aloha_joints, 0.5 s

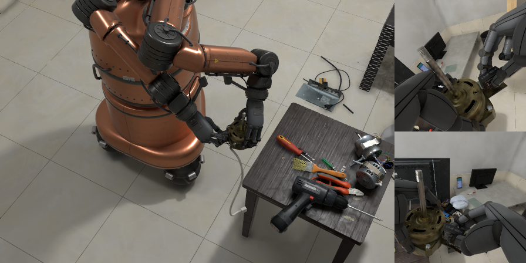R joints -41 90 28 55 -19 16 23, 320 473 336, -50 41 -76, 70 71 -7, 7, tips 13 30 104, 21 50 106, 5 50 105, -9 36 47. L joints 11 72 -90 123 -57 -92 89, 279 513 317, 26 -33 -91, -71 -70 5, 68, tips 12 0 105, 17 -80 106, 3 -80 105, -11 -80 102. Torso joints 8. Camera 1039 821 1460, -50 -30 -81, -48 88 -2
[0.196, 1.258, -1.579, 2.150, -0.999, -1.598, 1.562, 0.84, 0.012, 0.000, 0.105, 0.017, -0.080, 0.106, 0.003, -0.080, 0.105, -0.011, -0.080, 0.102, -0.716, 1.570, 0.480, 0.960, -0.325, 0.278, 0.397, 0.09, 0.013, 0.030, 0.104, 0.021, 0.050, 0.106, 0.005, 0.050, 0.105, -0.009, 0.036, 0.047, 0.008]

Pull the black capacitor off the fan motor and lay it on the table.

[0.207, 1.246, -1.534, 2.150, -0.982, -1.563, 1.528, 0.66, 0.015, -0.054, 0.092, 0.017, -0.054, 0.106, 0.003, -0.062, 0.104, -0.011, -0.070, 0.102, -0.715, 1.554, 0.485, 0.968, -0.321, 0.289, 0.400, 0.00, 0.020, 0.072, 0.073, 0.015, 0.024, 0.092, 0.004, 0.027, 0.090, -0.009, 0.036, 0.047, 0.009]
